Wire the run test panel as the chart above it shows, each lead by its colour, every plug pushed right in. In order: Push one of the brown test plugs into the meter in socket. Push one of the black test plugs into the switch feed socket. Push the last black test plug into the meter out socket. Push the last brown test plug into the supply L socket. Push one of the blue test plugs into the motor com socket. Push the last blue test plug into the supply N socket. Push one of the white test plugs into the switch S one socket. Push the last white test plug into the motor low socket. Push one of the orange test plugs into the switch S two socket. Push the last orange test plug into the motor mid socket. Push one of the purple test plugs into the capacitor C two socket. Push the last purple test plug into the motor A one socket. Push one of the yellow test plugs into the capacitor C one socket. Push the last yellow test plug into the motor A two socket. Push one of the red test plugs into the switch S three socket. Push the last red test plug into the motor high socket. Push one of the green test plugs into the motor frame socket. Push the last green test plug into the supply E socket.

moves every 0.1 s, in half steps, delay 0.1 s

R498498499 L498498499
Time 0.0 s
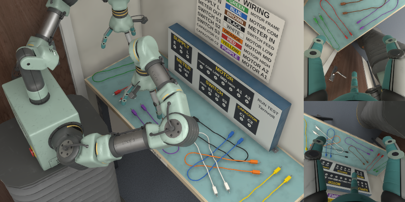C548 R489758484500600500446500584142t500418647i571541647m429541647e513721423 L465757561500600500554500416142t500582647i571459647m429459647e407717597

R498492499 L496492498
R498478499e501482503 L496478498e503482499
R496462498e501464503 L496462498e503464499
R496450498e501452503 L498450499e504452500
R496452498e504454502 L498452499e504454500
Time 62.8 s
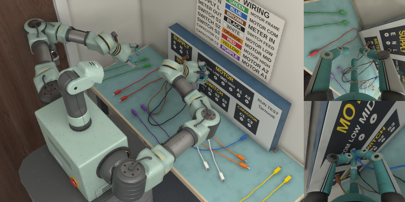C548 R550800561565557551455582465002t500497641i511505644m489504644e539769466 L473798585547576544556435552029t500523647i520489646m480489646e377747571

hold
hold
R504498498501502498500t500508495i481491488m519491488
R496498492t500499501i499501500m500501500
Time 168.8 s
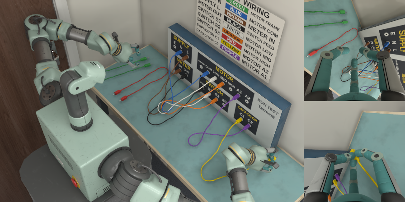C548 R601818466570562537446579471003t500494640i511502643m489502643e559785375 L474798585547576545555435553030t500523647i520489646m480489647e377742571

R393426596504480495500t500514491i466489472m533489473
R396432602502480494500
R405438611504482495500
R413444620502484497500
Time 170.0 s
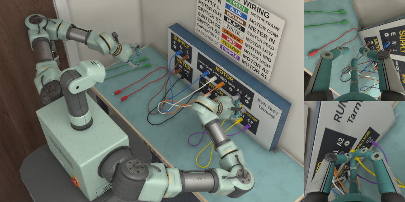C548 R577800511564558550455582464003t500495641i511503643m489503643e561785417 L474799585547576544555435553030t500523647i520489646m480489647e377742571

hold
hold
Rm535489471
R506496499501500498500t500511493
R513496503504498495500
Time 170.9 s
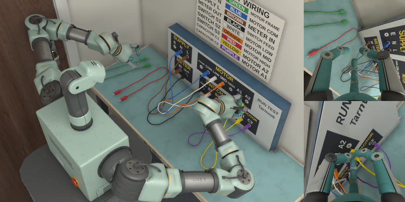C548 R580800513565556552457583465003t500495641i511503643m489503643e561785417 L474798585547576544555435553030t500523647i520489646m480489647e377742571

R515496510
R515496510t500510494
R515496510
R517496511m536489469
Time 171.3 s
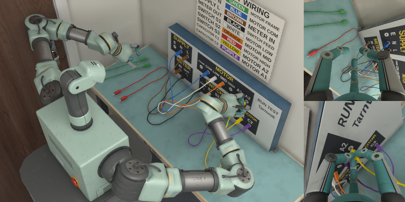C548 R582800515565556552457583465003t500495641i511503643m489503643e561785418 L473798585547576544555435553030t500523647i520489646m480489647e377742571

R520496513
R520496513i465490471m535489470
R521496512t500509494m535489471
R520498511
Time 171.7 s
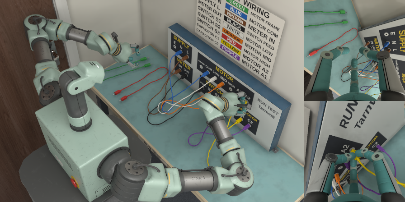C548 R584800516565556552457583465003t500495640i511504643m489504643e561784419 L473798584547576545555435552030t500523647i520489646m480489647e378742571

Rt500515489i469485474m531485475
Rt500514489m530485474
hold
hold
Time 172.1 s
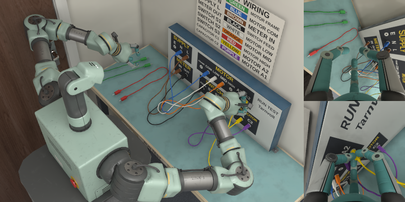C548 R585800517565556552457583465002t500497639i512504643m489504643e561784420 L473798585547576545555435553030t500523647i520489646m480489647e378742571

R504498501t500510493i475488482m524488482 L501510493498476503500
R497498495t500503498i491495495m509496495 L497522488493452505500e571486520
R493498492t500499500i501500500m500501500 L496530479491432508500
R490496487t500498500i501501500m498501500 L494528475491426508500
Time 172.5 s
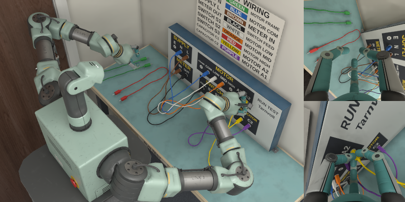C548 R584800516565556552457583465004t500496639i513504644m488504643e561784419 L473802584536579550545438564030t500523647i520489646m480489647e386740574

R474482472t500497500i502502500m498502500 L492520471491422505500
R459468449t500496501i502502500m497502500 L490516471492420504500
R453456412498502503500i502502500 L490514471493420502500e617466504
R462458378494504508500t500494503i502502501m498502501 L491516475493420502500e611472499
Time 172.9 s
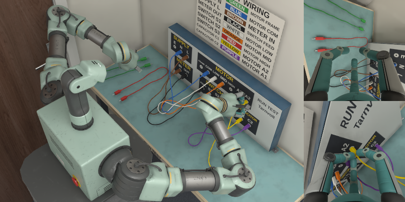C548 R580797511565556552457583465011t500492640i515506644m485506643e562783416 L471805580511582556516443580030t500523647i520489646m480489647e404734576

R483472354490506513500t500491504i503503502m497504502 L495518478492420501500
R503488342488506516500t500490505i503504502m496504503 L496520482493420499500
R522500337486508517500t500491504i503504502m497504502 L498520486496420499500e588484488
R531508336487508520500t500494502m498502501 L497522488496420499500e576502491
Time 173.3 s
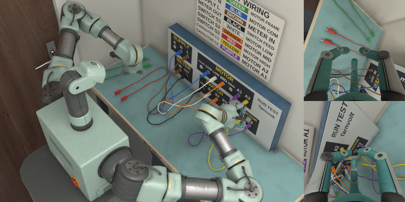C548 R579794487562563547450578462024t500481645i518510646m482510646e565778397 L469809577488584552481446582030t500523647i520489646m480489647e419730574

R535512336485508522500t500496501 L497524490497420500500
R535514339485508522500i501501500m499501500 L496524492498420499500e562516493
R534512341486508517500 L497524495500420500500e560518492
R530510346488506516500 L497524495502420501500e552518493
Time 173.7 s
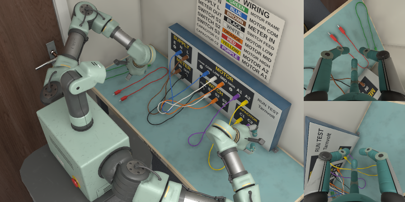C548 R584797462557573539440569459029t500477646i519511646m481511646e561772372 L469813576467585541447447567030t500523647i520489646m480489647e428731573

R525506362 L497526498503420502500e549524493
R517502386495502506500 L497526498503422502500e542528495
R508500425 L497528498503422505500e539532495
L496526499502422507500e535538497
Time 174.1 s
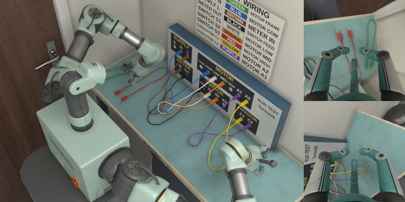C548 R588798442554576536436565458029t500477646i520512646m480511646e553766352 L468817575451584524425445538030t500523647i520489646m480489647e435735572

R498498486 L494528501503422510500e532544498
L496530502503422510500e526552500
R498496499 L496532502503422510500e520554501
L494532501500422510500e516560502
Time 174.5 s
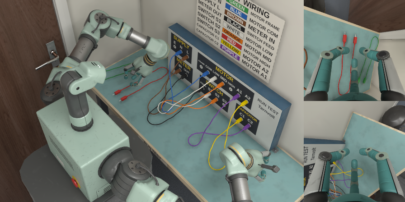C548 R588799440554577535436564458029t500477646i520512646m480511646e552765350 L467822574441581502419441503030t500523647i520489646m480489647e439742572

L492534501498422512500e509562502
L492538501497424510500e509564502
L492546501497434510500e507564501
L493548499497448508500e501564498
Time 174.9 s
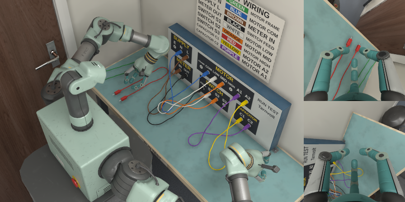C548 R588798440554577535436564458029t500477646i520512646m480511646e552765350 L467828574441577476429436472030t500523647i520489646m480489647e440751573

L493538499498466506500
L494524498
hold
L497502498
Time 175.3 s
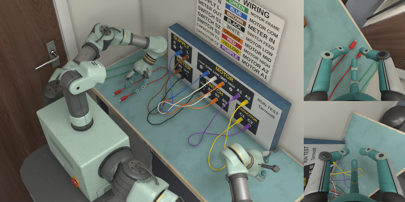C548 R588798440554577535436564458029t500477646i520512646m480511646e552765350 L466833574443575466435434462030t500523647i520489646m480489647e440757573

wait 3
L497498500
L496500502
L495500503
hold
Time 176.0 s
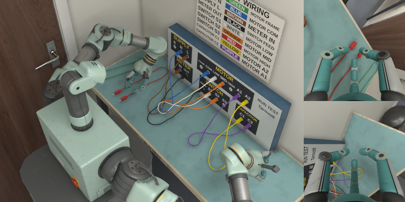C548 R588798440554577535436564458029t500477646i520512646m480511646e552765350 L466834574443575467435434462030t500523647i520489646m480489647e440757573

hold
hold
L482508491501492498500
L468520482501484498500
L456534475501478498500
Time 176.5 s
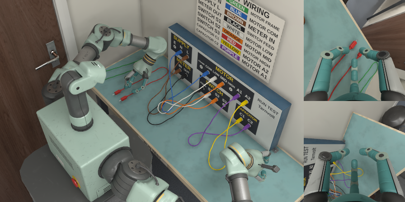C548 R588798440554577535436564458029t500477646i520512646m480511646e552765350 L465834573444575466436434461030t500523647i520489646m480489647e437758573

L456542475501478498500
L465544480
L477542487
L488530493
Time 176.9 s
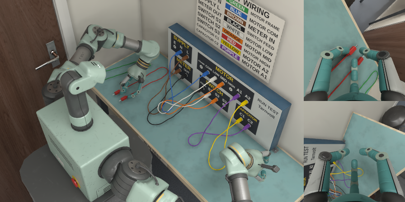C548 R588798440554577535436564458029t500477646i520512646m480511646e552765350 L459841570448576461440435454030t500523647i520489646m480489647e431761575

Lt500496500i496502500m504502500
L497506498t500495500i491505500m509505500
L494506498t500495500i496501501m504501501
Lt500495500i496501500m504501500
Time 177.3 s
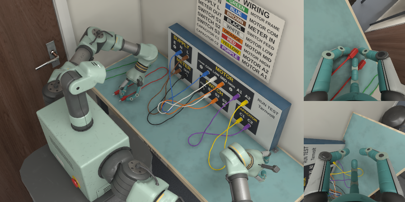C548 R588798440554577535436564458029t500477646i520512646m480511646e552765350 L458844569448576460440435454019t500519647i515493646m485493646e431763575

L496504499i499499500m501499500
Lt500493496i490504495m510504495
Lt500486492i480510488m520510488
Lt500479486i471514478m529515478
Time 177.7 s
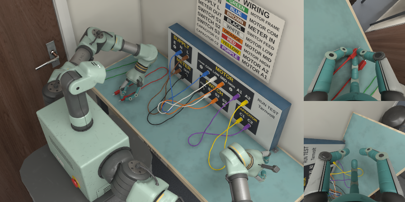C548 R588798440554577535436564458029t500477646i520512646m480511646e552765350 L458845569448576460440435454010t500512645i512496645m488495645e431763575

Lt500477483i465517469m535517469
Lt500478485i466515470m534515470
Lt500480487
Lm534513470
